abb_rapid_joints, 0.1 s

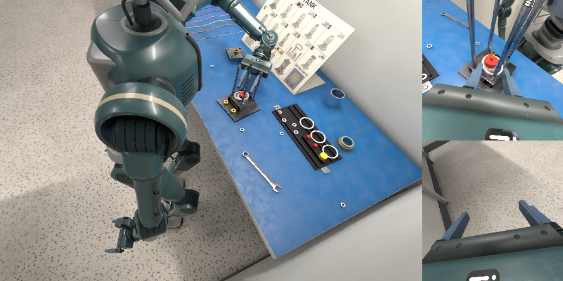R joints 1 24 -114 35 -79 43 -167, -183 -311 478, -82 -1 -57, -1 100 0, 110. L joints 76 65 -94 106 -36 69 -97, 338 158 964, -39 -79 -48, -89 45 -1, 42. Torso joints 407. Base. Camera 165 -491 1568, 6 55 -84, 100 2 9
T_ROB_R: MoveAbsJ [0.9,23.7,-113.8,35.3,-78.6,43.1,-166.5], vmax, fine, tool0;
T_ROB_R: g_MoveTo 110.0;
T_ROB_L: MoveAbsJ [75.6,65.3,-94.3,106.1,-36.0,69.2,-96.9], vmax, fine, tool0;
T_ROB_L: g_MoveTo 41.8;
Set_torso [406.9];
Set_base [0.0,0.0,0.0];

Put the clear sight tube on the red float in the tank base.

T_ROB_L: MoveAbsJ [75.3,65.1,-94.2,105.1,-36.0,69.7,-97.6], vmax, fine, tool0;
T_ROB_L: g_MoveTo 40.0;
